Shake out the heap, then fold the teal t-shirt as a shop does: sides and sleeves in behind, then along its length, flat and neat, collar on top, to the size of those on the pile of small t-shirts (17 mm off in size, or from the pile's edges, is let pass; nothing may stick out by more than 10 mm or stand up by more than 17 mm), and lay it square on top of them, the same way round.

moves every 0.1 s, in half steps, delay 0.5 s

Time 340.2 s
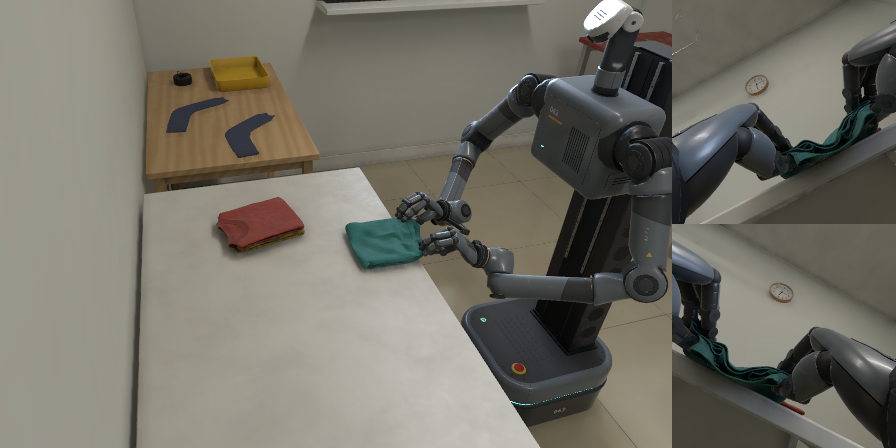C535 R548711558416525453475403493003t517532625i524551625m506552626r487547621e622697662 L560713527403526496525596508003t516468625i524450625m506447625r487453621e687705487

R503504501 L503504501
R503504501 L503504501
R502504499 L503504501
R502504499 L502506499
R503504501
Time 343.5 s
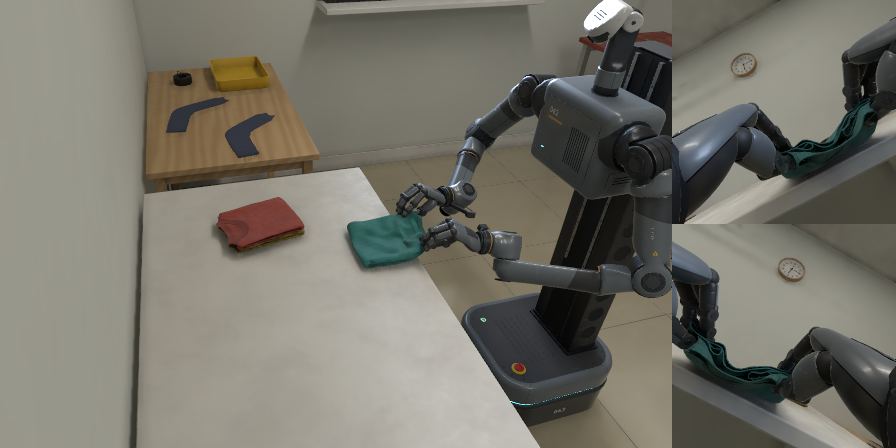C535 R548706559424546455454412487003t517532625i524551625m506552625r487547621e626696666 L560708527412547498546588513003t516468625i524450625m506447625r487453621e695708497

R484470495506502481500 L484474495504500480500
R482472496506502481500 L482472496504498480500
R480472496506500481500 L479470494506498479500
R477470495506500479500 L479470494506500479500
R477470493506500479500 L477470493506500479500
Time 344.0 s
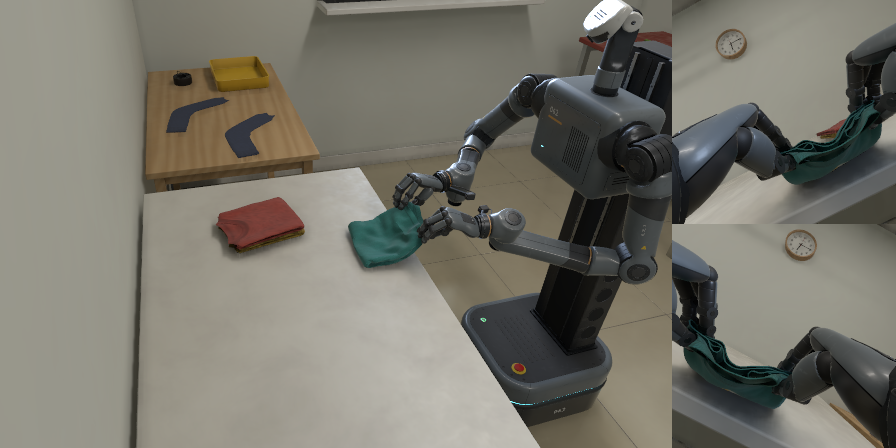C535 R545699558433561457440422483003t516532625i524551625m506552625r487547621e625696666 L557700526420560501559579518003t516468625i524450625m506448625r487453621e693712510

R477470493506500481500 L476470491506500481500
R473472494506500481500 L474470492504500482500
R473472494506500481500e451464485 L472470492504500480500
R470472493506500481500e452462482 L472470490506500479500
R468472492506500479500e455466479 L469470489506500481500
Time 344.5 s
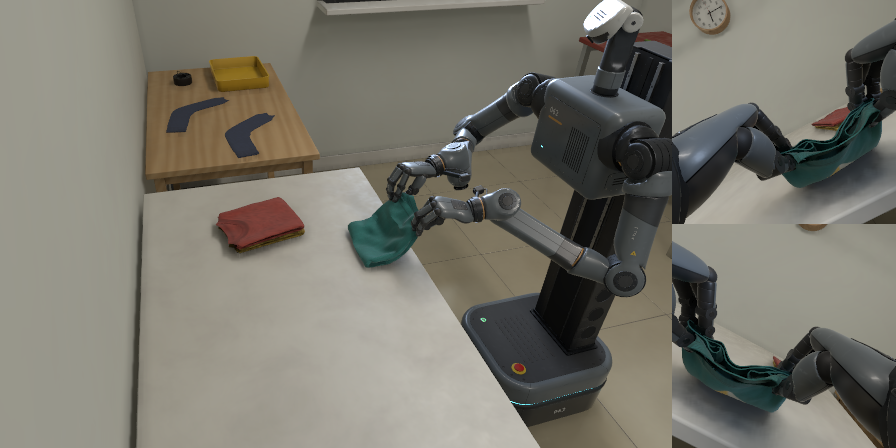C535 R540691557446574461426436479003t516532625i524551625m506552625r487547621e614691663 L552693524433574504573565521003t516468625i524451625m506448625r487453621e678709496

R467472490506500479500e456466475 L467472490506500481500
R465472490506500481500 L465472489506500481500
R463472491506500481500 L465472490504500482500
R465472490506500481500 L465472490504500482500
R463472491506500481500 L465470489504500480500
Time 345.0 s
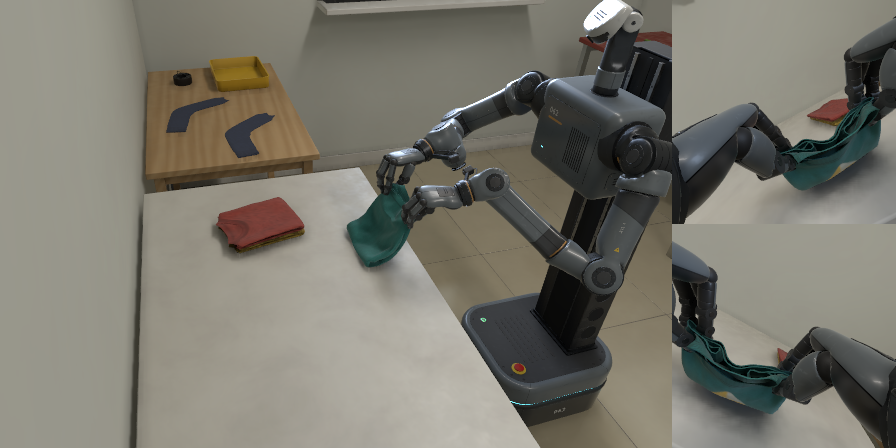C535 R534684555459584465417450476003t516532625i524551625m506552625r487547621e601683659 L546686522447584508583550524003t516469625i524451625m506448625r487453621e660704492

R461472490506500481500 L462472487506500479500
R463474489506500481500 L463472489506500481500
R465472490506502481500 L465470490504500482500m500506498
R472466492505500484500 L472466492505500484500
R481462494504500486500 L481464494504500486500
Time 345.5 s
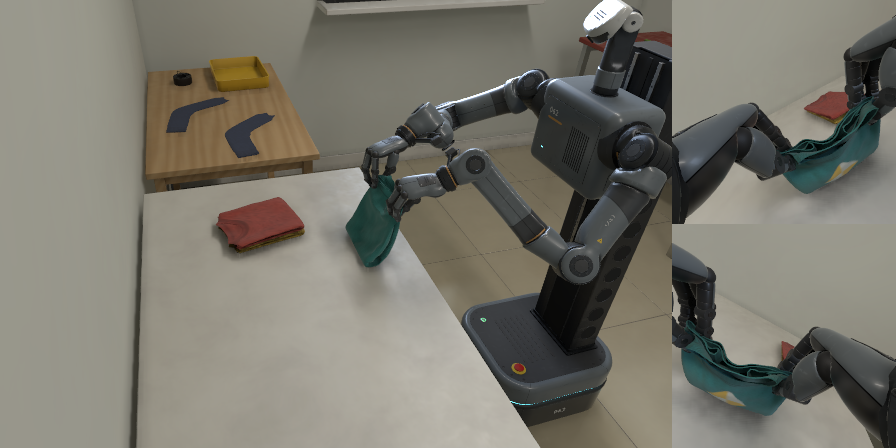C535 R524676552478593470408470473003t516532625i524551625m506551625r487547621e590674651 L536678519465593514592531526003t516469625i524451624m506448625r487453621e642695492

R488460496503500489500m500494497 L488460496503500489500
R489456497503500491500 L491454497503498491500
R491454499504500492500 L491454499502498493500
R493456498502500493500 L493458498500500494500
R496464499503500495500 L497464499501500496500
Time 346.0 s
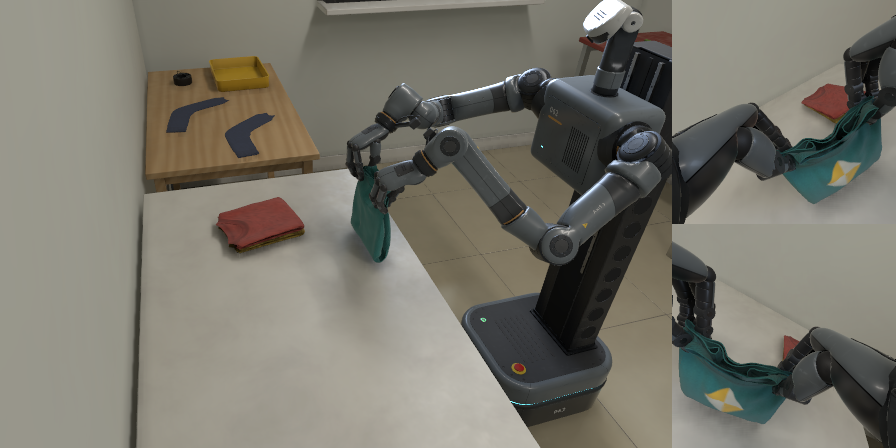C535 R515669550495597475405488472003t516532625i524551625m506551625r487547621e581664641 L527670516483597519596511527003t516469625i524451624m506448625r487453621e627682494

R498474501501500497500 L499472498501500497500
R500484500501500497500 L500484500501500497500
L500494500t503477493
R500498500
hold
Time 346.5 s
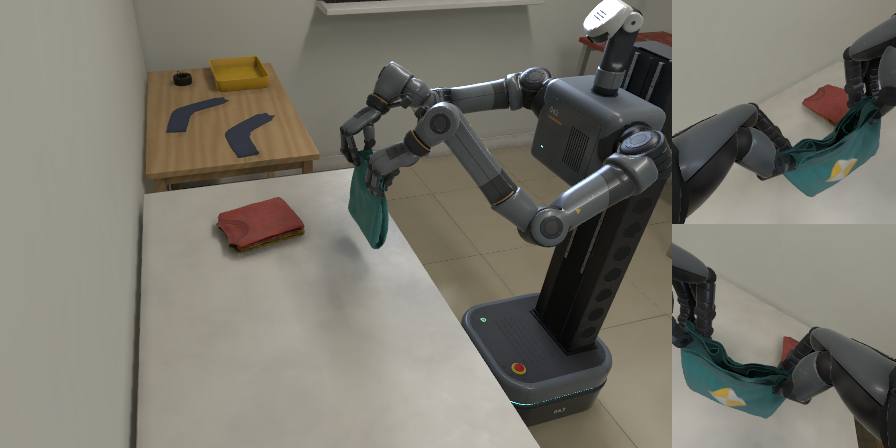C535 R512658549504597478404497472003t516532625i524550625m506551625r487547621e577655634 L524659516491597521596503528003t516469625i524451624m506448625r487453621e618670495

Lm500506497
Li499510496
hold
hold
hold
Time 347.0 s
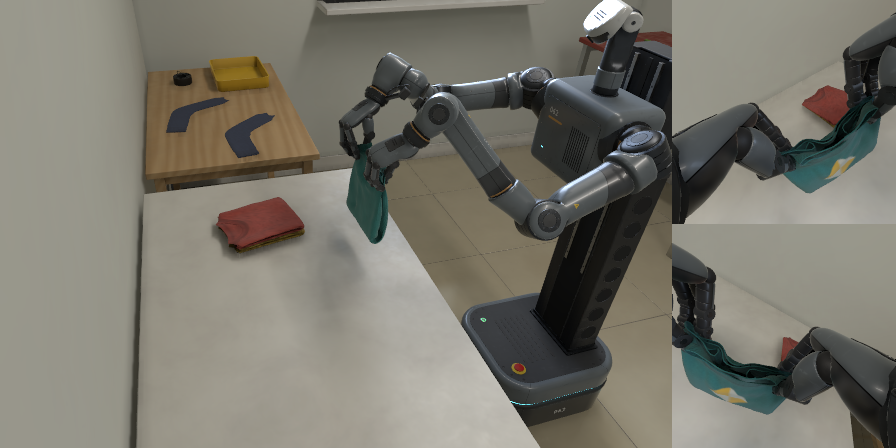C535 R512653549507597479404500472003t516532625i524550625m506551625r487547621e576652632 L524655516494597522596500528003t516469625i524451624m506448625r487453621e617667496

hold
hold
hold
hold
hold
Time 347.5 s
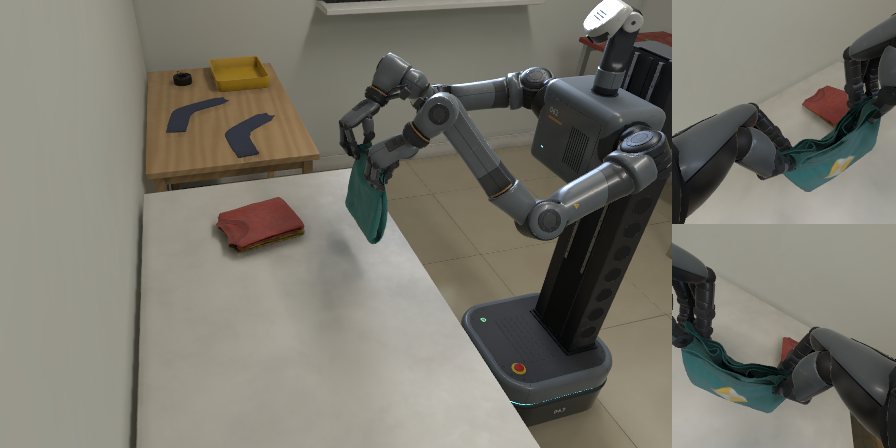C535 R512653549506598479404500472003t516532625i524550625m506551625r487547621e576652632 L524655516494597522596500528003t516469625i524451624m506448625r487453621e617667496

hold
hold
hold
hold
B506500496
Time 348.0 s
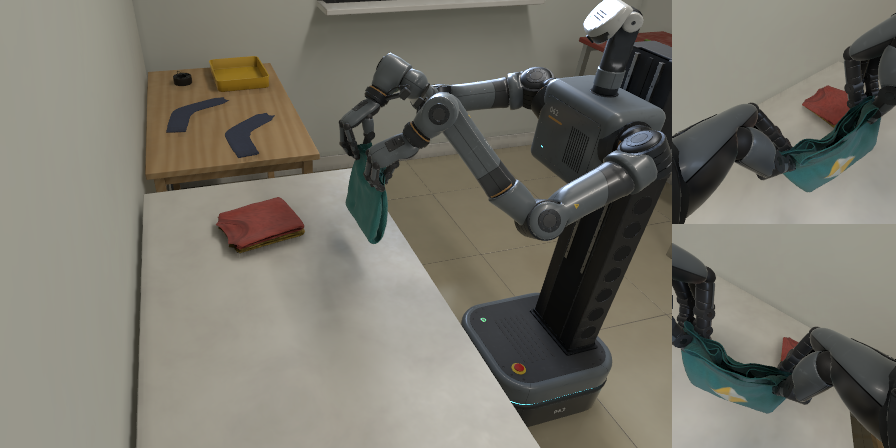C535 R512653549506598479404500472003t516532625i524550625m506551625r487547621e576652632 L524655516494597522596500528003t516469625i524451624m506448625r487453621e617667496

B518500488
B532499477
R490508501 L490506501 B543499468
B551498464
L495502504 B554498463
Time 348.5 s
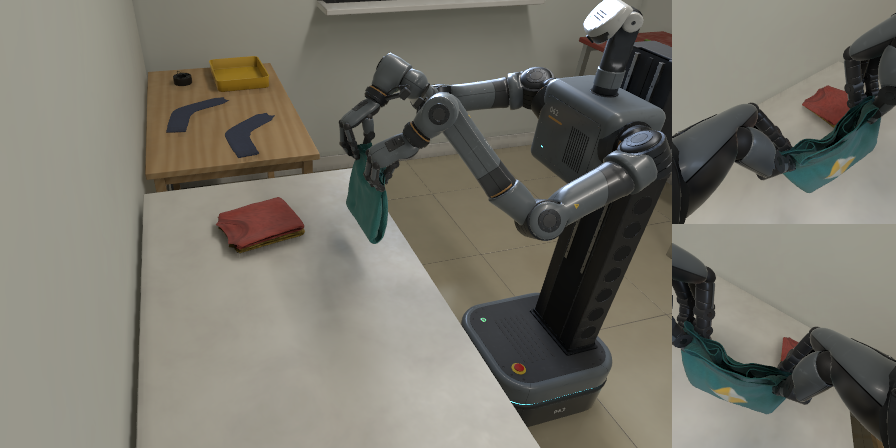C535 R512653549506598479404500472003t516532625i524550625m506551625r487547621e576652632 L524654516494597522596500528003t516469625i524451624m506448625r487453621e617667496

R501498502 B554498464
B549498468
B542499472
B531499479
R506494498 L508494497 B518500488
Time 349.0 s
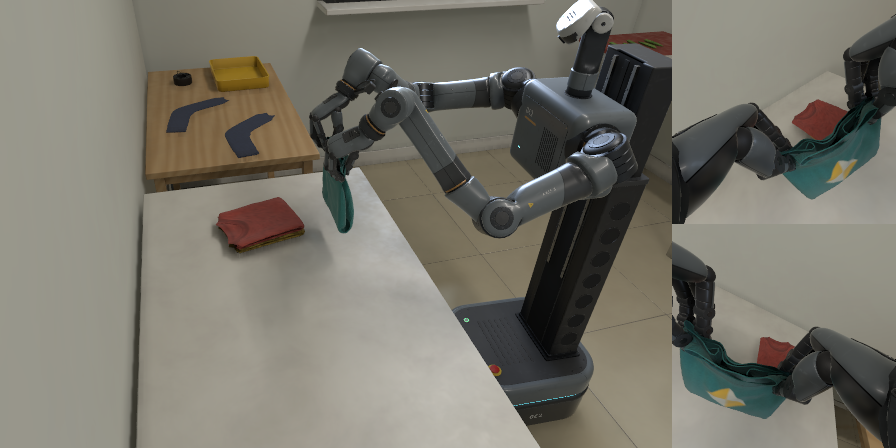C535 R489654562504598478402500482003t516532625i524550625m506551625r487547621e563652637 L497655528496597522598500518003t516469625i524451624m506448625r487453621e591667498

hold
hold
R509494497
hold
hold
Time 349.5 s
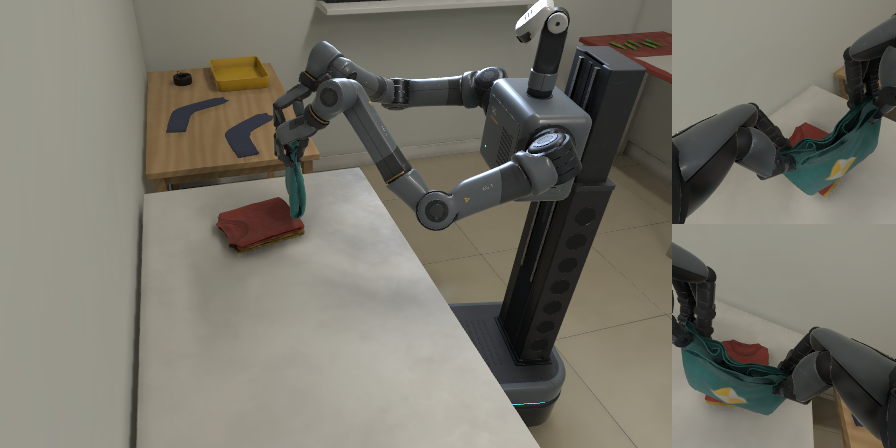C535 R466654578502597478400501493003t515532625i524550625m506551625r487547621e547652645 L471655543499597522600500507003t516469625i524451624m506448625r487453621e558667504

hold
hold
hold
hold
hold
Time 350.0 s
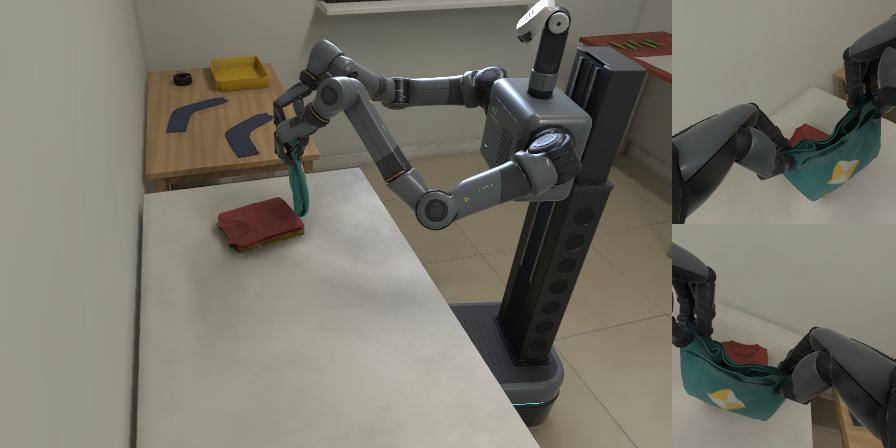C535 R466653578502598478400500493003t515532625i524550625m506551625r487547621e546652646 L471654543498597522600500507003t516469625i524451624m506448625r487453621e557667504

hold
hold
hold
R500500500500498500500 L503500501500498500500
R496500501501496497500 L503500501501496497500
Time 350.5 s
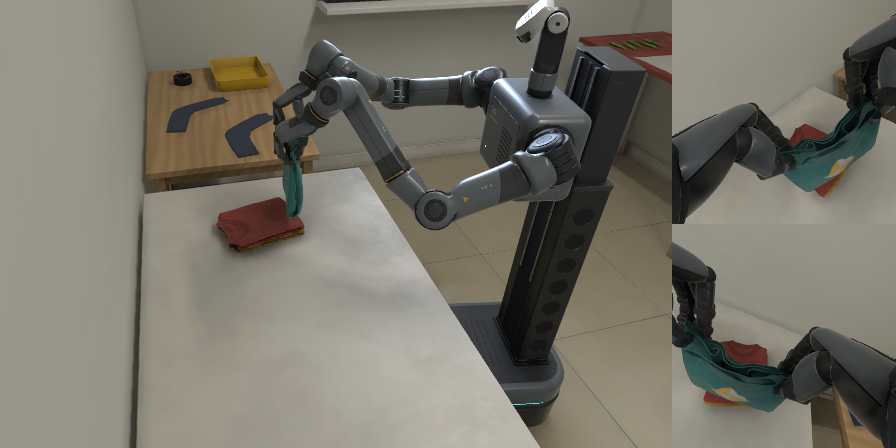C535 R466653578502598478400500493003t515532625i524550625m506551625r487547621e546652646 L470654543498597522600500507003t516469625i524451624m506448625r487453621e556667504

R494500502501492496500 L503500503501492497500
R494500502501490496500 L506500504501490497500
R492500503501488496500 L508500506501488496500
R492498503501486496500 L509500508500486494500
R491500503501486496500 L507500508502486493500
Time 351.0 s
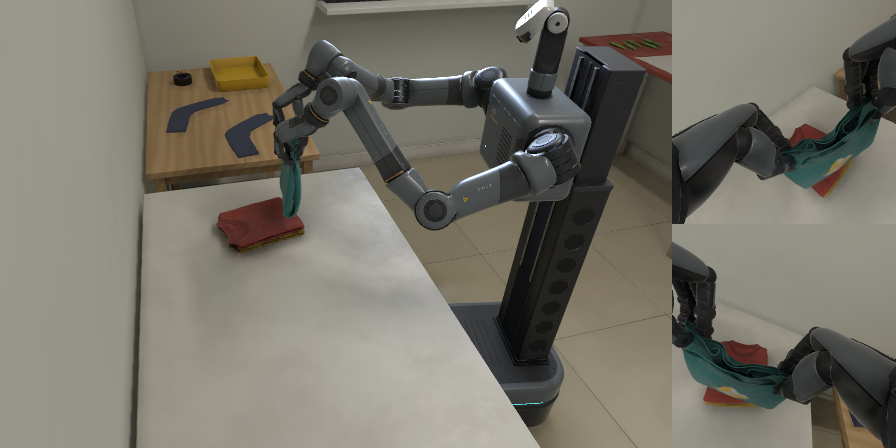C535 R465653578502598478400501492003t515532625i524550625m506551625r487547621e546652646 L471655543498597523600500508003t516469625i524451624m506448625r487453621e556667504

R490502501501486496500 L508502506503486495500
R490500501503484495500 L508502506501486496500
R492498501503484495500 L509502508500486494500
R491500503503486495500 L508500510502486493500
R491500503501486496500 L508502510503486495500e497494499
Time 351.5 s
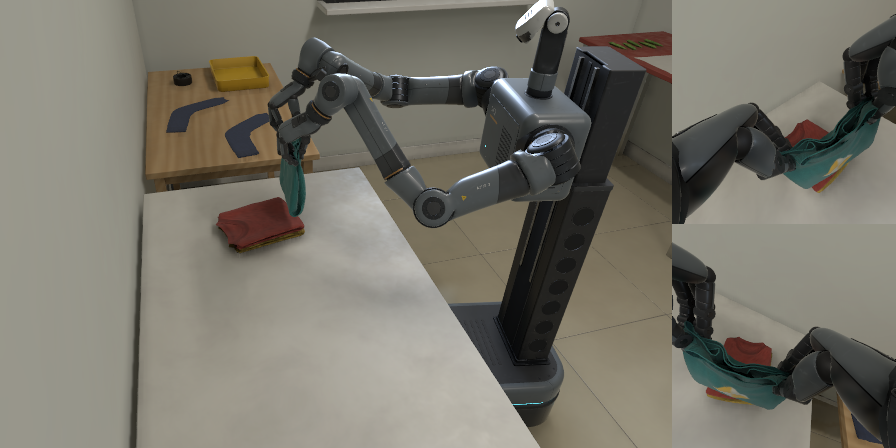C535 R464653579509597480402505481003t515532625i524550625m506551625r487547621e545650644 L472655545500597524598495519003t516469625i524451624m506448625r487453621e556667506

R490500501501486496500 L507500508501486496500e497490492
R491500499503486495500 L508500506500486494500e497490497
R492500501503486495500 L509500508502486493500e497492499
R492500501503486495500 L507500508503486495500e496492501
R492500501501488496500 L505500509503488495500e497492499
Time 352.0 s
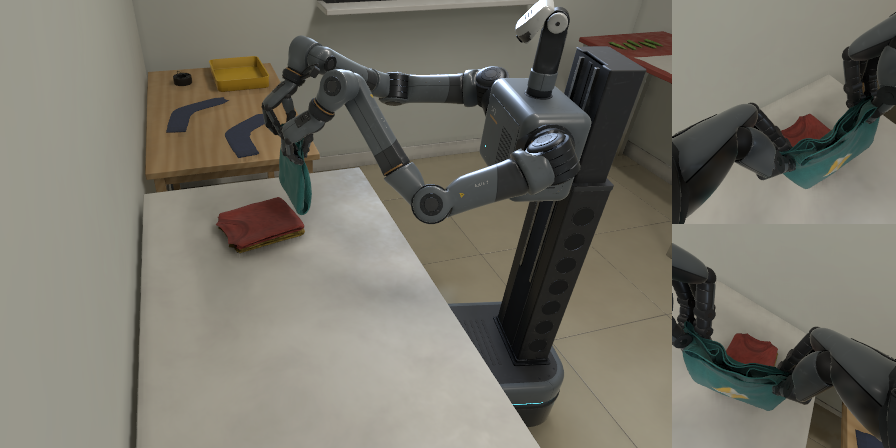C535 R461654580516597483406510468003t516532625i524550625m506551625r487547621e544646640 L474655547502597526594490532003t516469625i524451624m506448625r487453621e556667509

R496500499501490496500 L506500506501490496500e497492499
R496500501501492497500 L506500504501492497500e497494499
R498498501501494497500 L503500503501494497500
R498500501
L501500502
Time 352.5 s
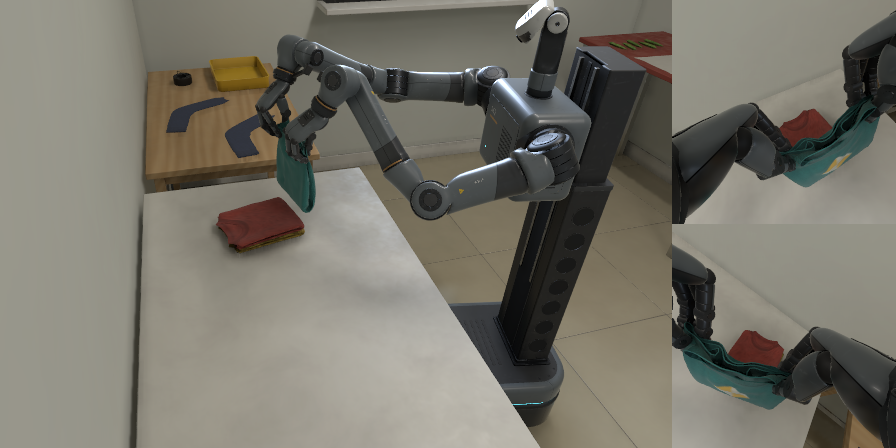C535 R459654580523596487412515455003t516532625i524550625m506551625r487547621e542641635 L476656549503596527588485544003t515469625i524451624m506448625r487453621e555664508

hold
hold
hold
hold
hold
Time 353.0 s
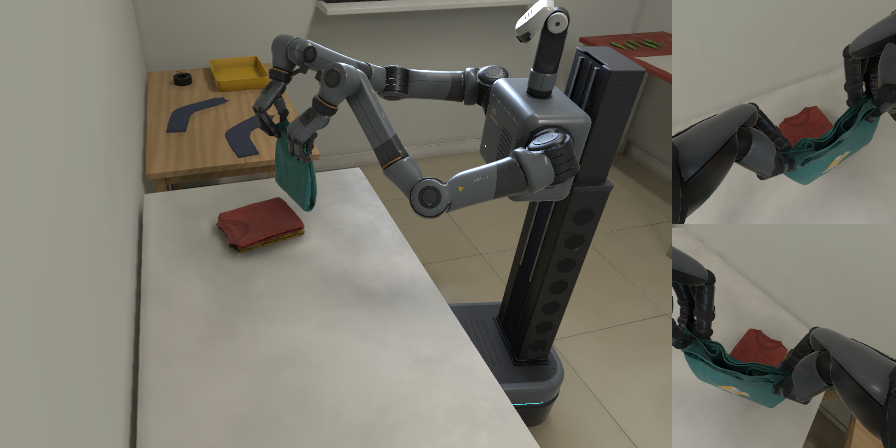C535 R458654580526596489415518451003t516532625i524550625m506551625r487547621e541638631 L477656550504596528585482549003t515469625i524451624m506448625r487453621e554663508

hold
R505498503 L503500501 B501500501
R507498502 L507500502 B502500502
R507500502 L507500502 B504500503
R508502504 L508500504 B505500503
R511502507 L510500505 B506500504
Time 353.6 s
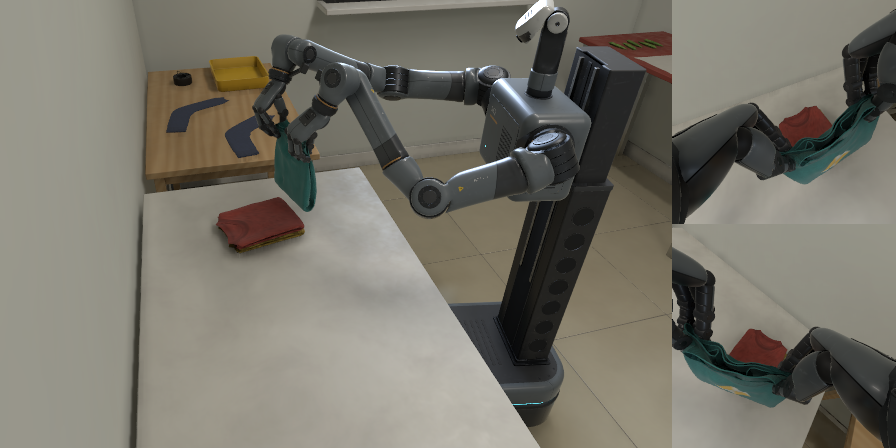C535 R458654580526596489415518451003t516532625i524550625m506551625r487547621e541638631 L477656551504596528585482549003t515469625i524451624m506448625r487453621e554663509

R514500510 L513500508 B507500505
R518498511500502500500 L516498509500502500500 B508500505
R519500513 L516498511 B508500505
R520500515499502498500 L518500515500502500500e501500491 B509500506
R522500516499502498500 L520498516500502500500e499492477 B511500508
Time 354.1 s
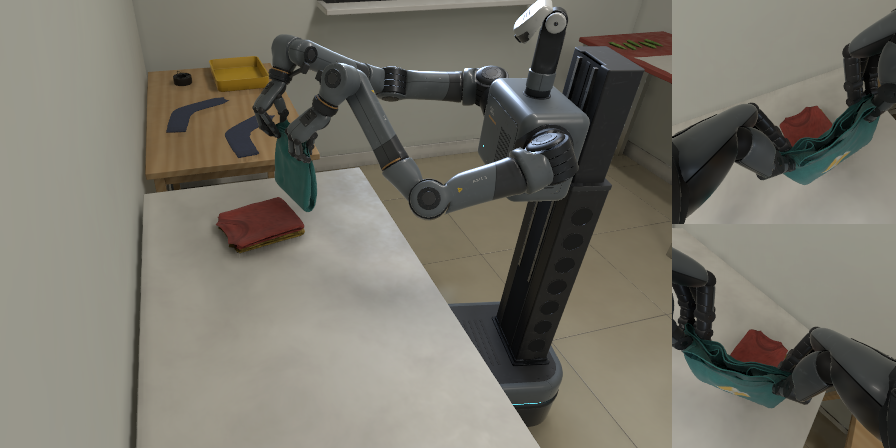C535 R458654579526596489415517450003t516532625i524550625m506551625r487547621e540640633 L477656550503596528585482550003t515469625i524451624m506448625r487453621e553663508

R525498517500502500500 L521500514500502500500e499488471 B512500508
R525500519500502500500 L522500516500504500500e500488475 B512500508
R527500523499504498500 L523498520e499488479 B513500508
R530498526 L527498523502504499500e498488482 B514500509
R529498524500502500500 L527500523e500488481 B515500509
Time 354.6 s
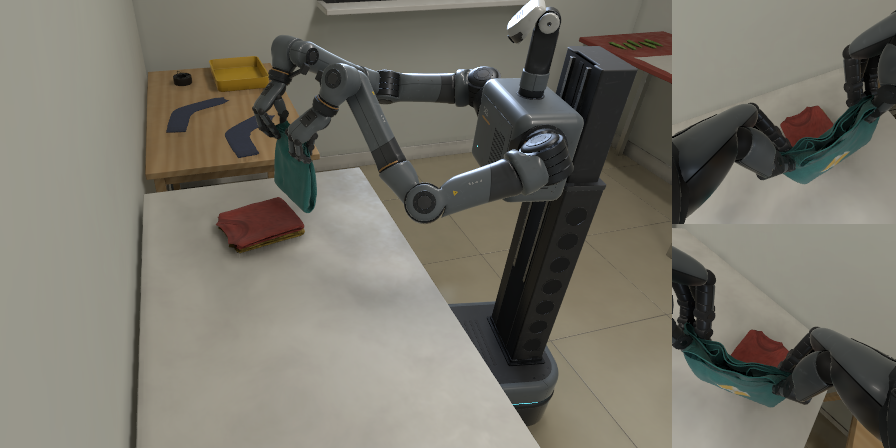C535 R458654579526596489415517450003t516532625i524550625m506551625r487547621e535644637 L478656549503596528585483550003t515469625i524451624m506448625r487453621e551665506

R529500524500504500500 L526500521499504498500e499488485 B515500510
R532500525 L528498520499504498500e500488487 B516500511
R534500527501502497500 L529498524500504500500e500488487 B516500511
R533500529501504497500 L530498526500504500500e500488487 B516500511
R533500529500504500500 L530500526500504500500e499490492 B516500511
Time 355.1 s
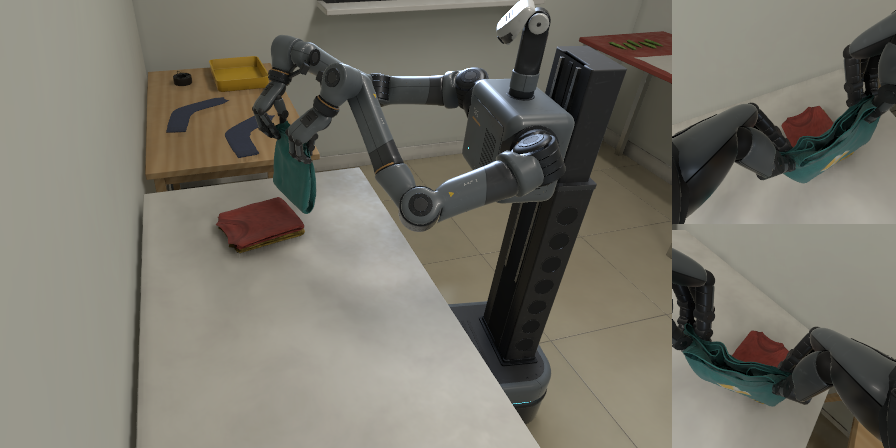C535 R458654578526596489416517449003t516532625i524550625m506551625r487547621e529648642 L478656549503596528585483551003t515469625i524451624m506448625r487453621e546662495

R535498530500504500500 L530500528500506500500e498488494 B516500511
R535498530499504498500 L530500528e498488494 B517500511
R534500531499504498500 L530498526502504499500e498486494 B517500511
R533500529500504500500 L528498527501506497500e497484497 B517500511
R534500531500504500500e523502539 L528500527e497488499 B516500511
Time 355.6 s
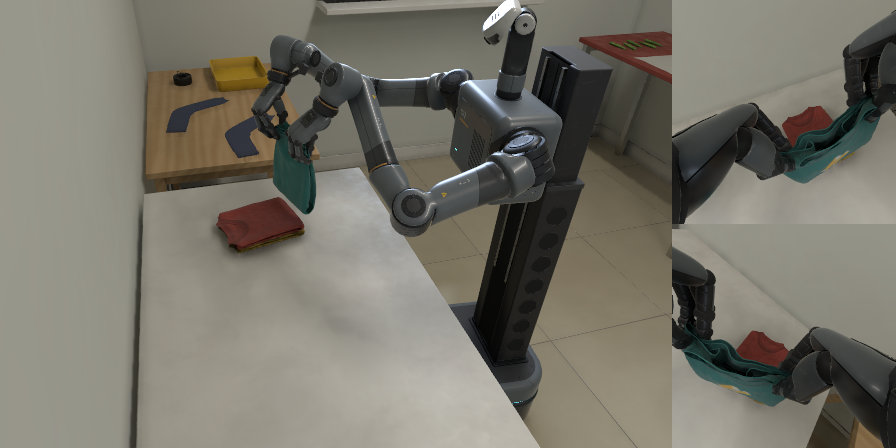C535 R457654577526596490416518449003t516532625i524550625m506551625r487547621e522653646 L478656548503596528584483551003t515469625i524451624m506448625r487453621e540658487

R534498531501504497500 L530500526500504500500e497488499 B516500511
R533498529501504497500 L530498526500504500500e497488499 B516500511
R532500527500504500500 L528500527500504500500e497492503 B516500510
R530500528500504500500 L525500525500504500500e497492503 B515500510
R529500530499504498500 L525498525500506500500e497492503 B514500510
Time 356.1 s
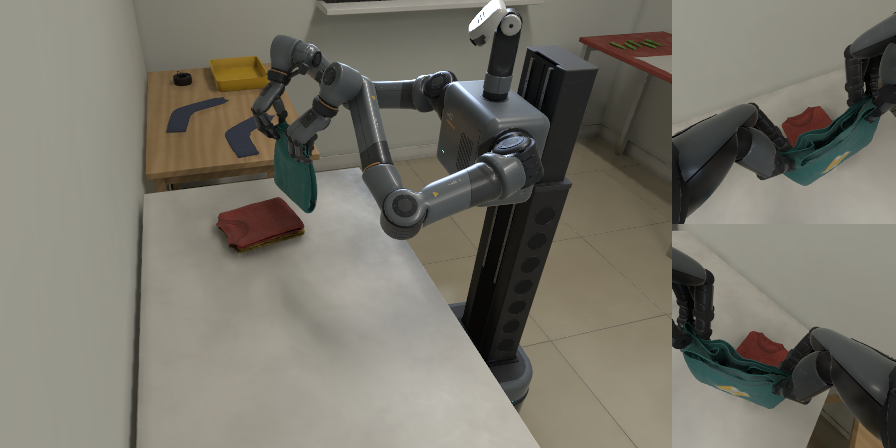C535 R457654577526596489416517449003t516532625i524550625m506551625r487547621e515656650 L477656548503596528584482551003t515469625i524451624m506448625r487453621e534655480

R528500528499504498500 L527498523e496490506 B514500510
R527498525502504499500 L525500523500504500500e496492506 B513500509
R525498523 L522500522500504500500e496492506 B512500508
R523500524500502500500 L520500521499504498500e496492506 B511500507
R523498524500504500500 L519498519499504498500e496492506 B511500507
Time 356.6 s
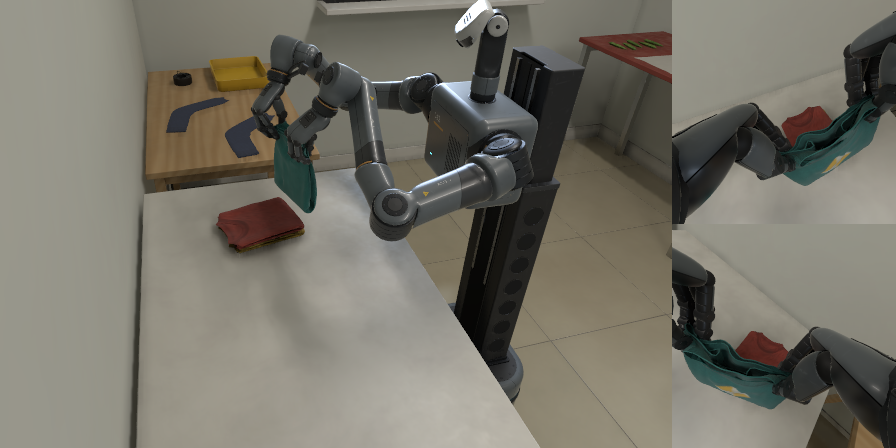C535 R457654577526596489416517449003t516532625i524550625m506551625r487547621e510657654 L477656548503596528584483551003t515469625i524451624m506448625r487453621e528652476

R521498520 L519498519e497494503 B510500506
R518500517499502498500 L516500516500502500500e497492503 B509500506
R516500516500502500500 L513500515500504500500e498494501 B508500505
R515498514500502500500 L513500513e498494501 B506500505
R513498513 L510500511e497500505 B505500504
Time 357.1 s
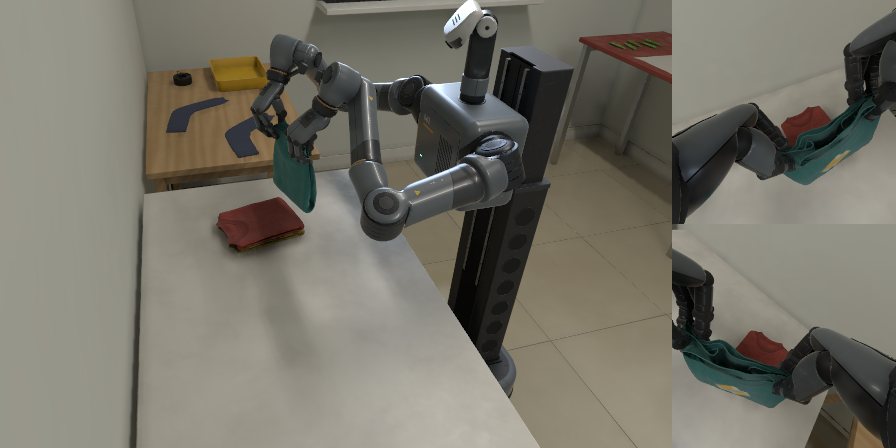C535 R457654578526596489416517449003t516532625i524550625m506551625r487547621e506659656 L477656549503596528585483550003t515469625i524451624m506448625r487453621e523650473

R510500511502502499500 L508498510500502500500e497500505 B504500503
R508500510 L505498509e497498505 B504500502
R504500507500502500500 L504500505e499498503
R502498506 L501500504
R502498506 L501500504500502500500
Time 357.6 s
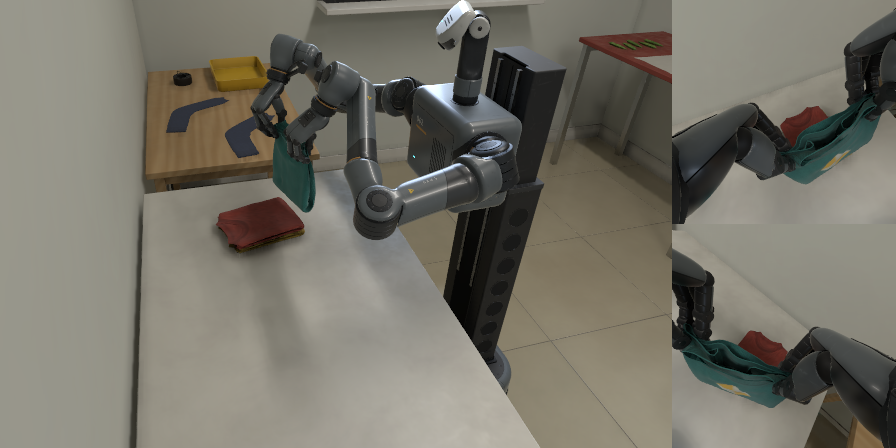C535 R457654579526596489415517449003t516532625i524550625m506551625r487547621e504660657 L477656549503596528585482550003t515469625i524451624m506448625r487453621e520648471

hold
R500500500
hold
hold
hold
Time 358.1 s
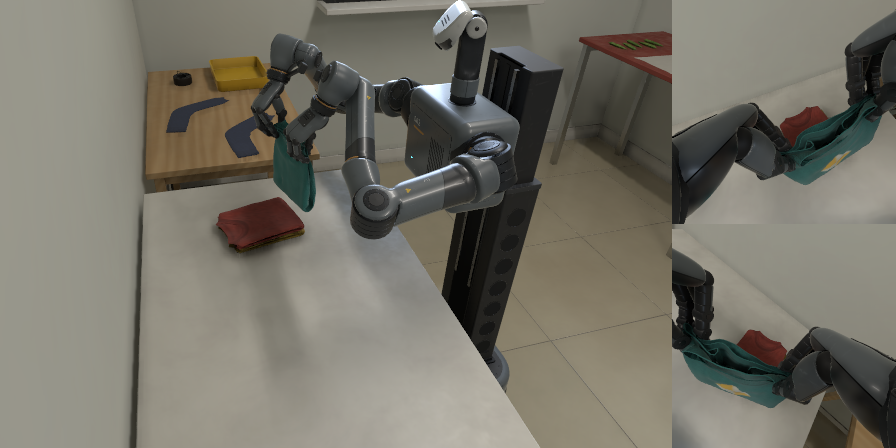C535 R457654579526596489415517450003t516532625i524550625m506551625r487547621e504660657 L476656550504596528585482550003t515469625i524451624m506448625r487453621e518647471

hold
hold
hold
hold
hold
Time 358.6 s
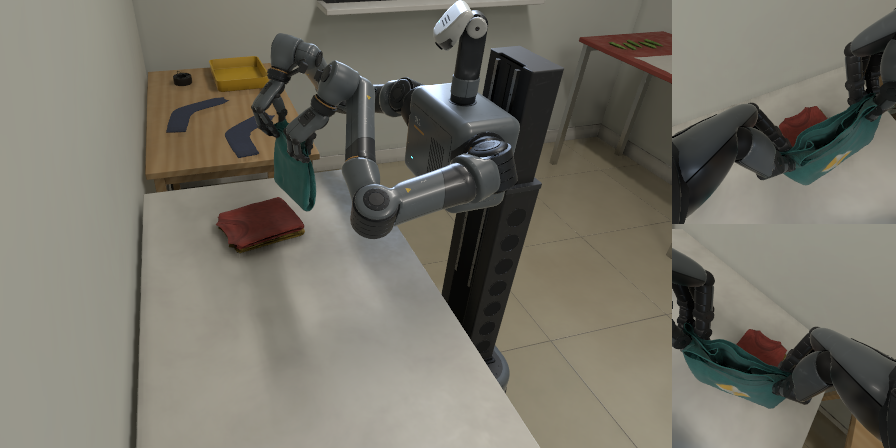C535 R457654580526596489415517450003t516532625i524550625m506551625r487547621e504661657 L477656550504596528585482549003t515469625i524451624m506448625r487453621e518647471

hold
hold
hold
hold
hold
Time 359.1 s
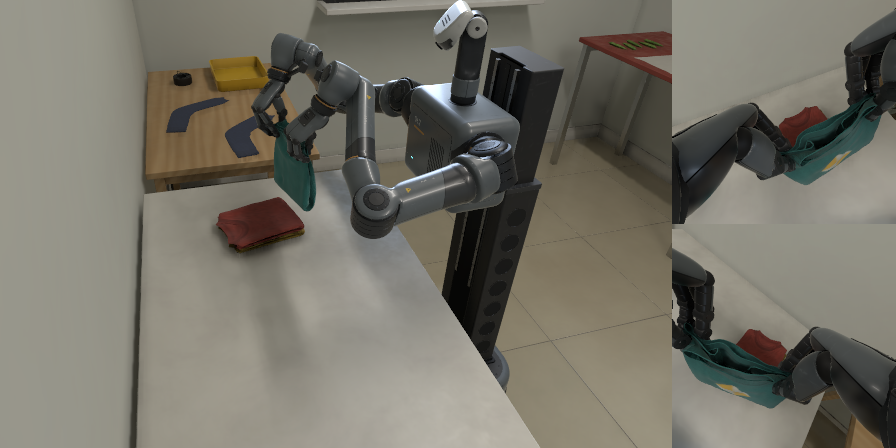C535 R457654580526596489415517450003t516532625i524550625m506551625r487547621e504661657 L477656550504596528585482549003t515469625i524451624m506448625r487453621e518647471

hold
hold
hold
hold
hold
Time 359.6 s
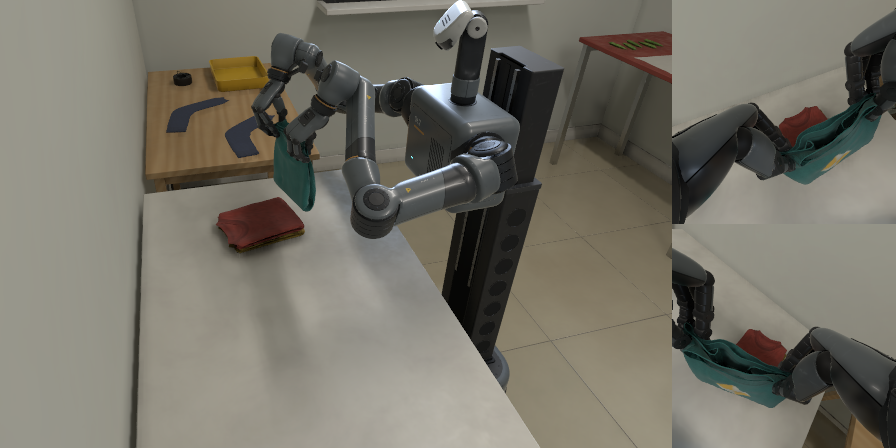C535 R457654580526596489415517450003t516532625i524550625m506551625r487547621e504661657 L477656550504596528585482549003t515469625i524451624m506448625r487453621e518647471

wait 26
R499504498e504494505 L499502498e500494494
R499508496e506488511 L499506496e504488488
R498514494e508488510 L498510494e505488484
R495518491e507492508 L496514493e507492483
R493524492e506500504 L493518492e507494483
R493528492 L493524492e509496482
R493528492 L493526492e511488475
R494528494501500497500 L492528494502500499500e510480478
R492526494 L492526494503500497500e509484482
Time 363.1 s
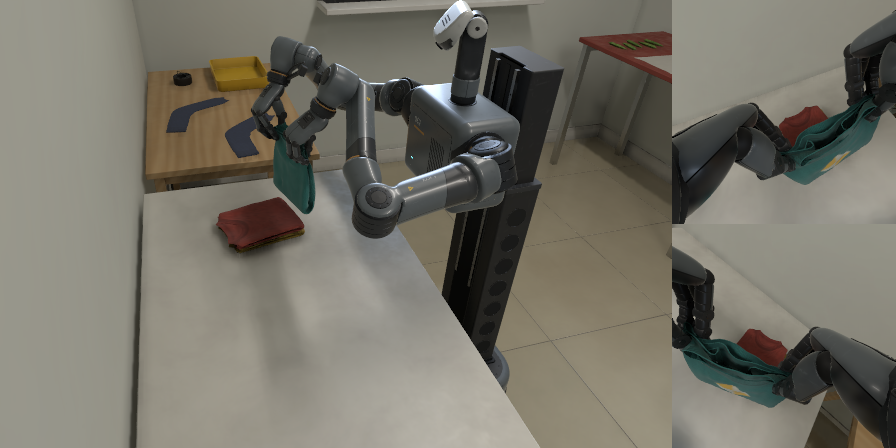C535 R457657579526596489415517450003t516532625i524550625m506551625r487547621e505659659 L476658549504596528585483549003t515469625i524451624m506448625r487453621e519645469

R489524493503500497500 L489522491503498495500e507494489
R487520492504500494500 L484520489503498495500e506504492
R482516489504500492500 L479516488504500494500e506508492
R476514485504500492500 L474516485504500492500e506510492
R473514484504500494500 L472514484504500492500e504508494
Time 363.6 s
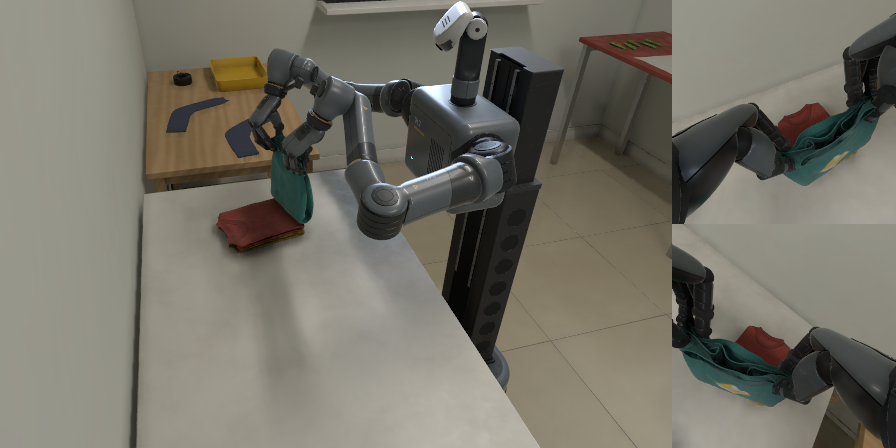C535 R454664577527596490415519450003t516532625i524550625m506551625r487547621e506660659 L474665548504596528585482549003t515469625i524451624m506448625r487453621e521642464

R476514485504500494500 L476514485504500492500e504510494
R479514486504500494500 L477514487506500494500e504508494
R479516488504500492500 L477516487506500494500
R479516488504500492500 L479518486504500492500
R479518486504500492500 L479518486504500492500
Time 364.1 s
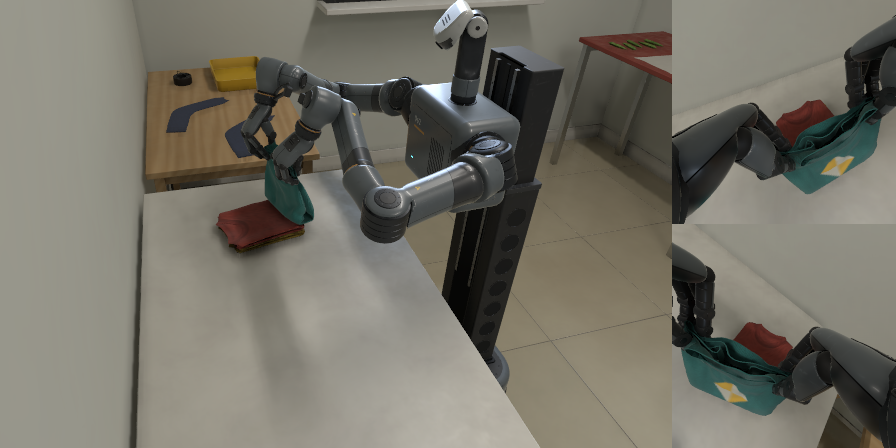C535 R449669574533594493417526451003t516532625i524550625m506551625r487547621e502660655 L469670544510594532584475549003t515469625i524451624m506448625r487453621e523643462

R479518488504500494500 L477518489504500492500
R479518488504500494500 L479518488504500492500
R479518488504500492500 L479518488504500494500
R481518487506500492500 L479518488504500494500
R481518487506500494500 L479520488504500492500
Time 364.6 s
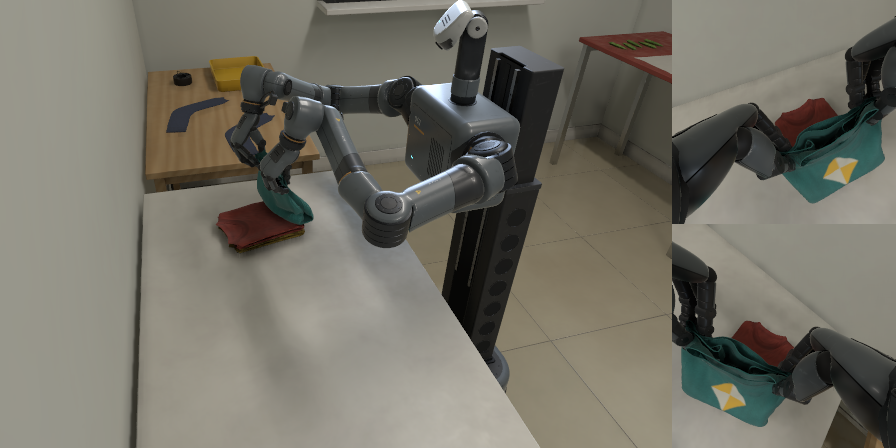C535 R443674570540592497419533452003t516532625i524550625m506551625r487547621e496660649 L462674541517592536581467547003t515469625i524451624m506448625r487453621e524645461

R481520487504500494500 L481522487504500492500
R482522489504500492500 L481522487506500492500
R482520489504500492500 L482520489506500494500
R482520489504500494500 L482520489504500494500
R482522489504500494500 L482522489504500492500
